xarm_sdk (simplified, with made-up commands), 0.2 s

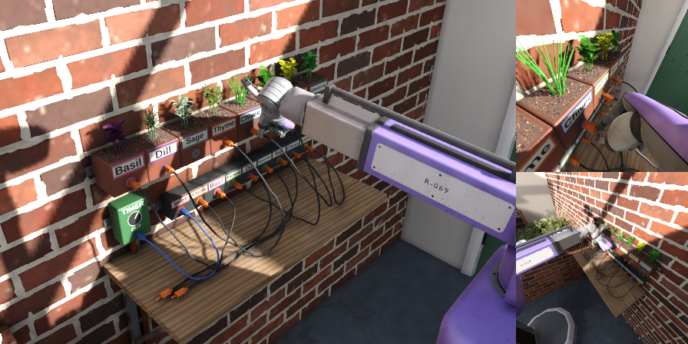R 776 -61 265, 52 11 -84, 7 -99 -9, 0, tips 10 44 122, 16 57 121, 6 37 78, -8 29 64, -17 31 56. Base. Camera -27 817 878, 58 -62 -53, -73 -68 0
arm.set_servo_cartesian([775.8, -60.6, 265.3, -174.2, -32.0, 1.1])
arm.set_gripper_position(0)
arm.move_thumb(10.4, 44.5, 122.1)
arm.move_index(16.4, 57.2, 121.3)
arm.move_middle(5.8, 37.2, 77.7)
arm.move_ring(-7.7, 28.9, 64.2)
arm.move_little(-16.9, 30.7, 56.3)
base.move(0.0, 0.0, 0.0)

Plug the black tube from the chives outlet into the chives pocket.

arm.set_servo_cartesian([785.7, -60.2, 264.2, -174.2, -32.3, 1.3])
arm.set_gripper_position(5)
arm.move_thumb(17.9, 69.8, 110.0)
arm.move_index(20.5, 36.6, 113.7)
arm.move_middle(6.7, 35.4, 74.7)
arm.move_ring(-7.9, 29.2, 63.1)
arm.move_little(-16.5, 30.4, 57.3)
base.move(-0.2, 0.0, 0.0)
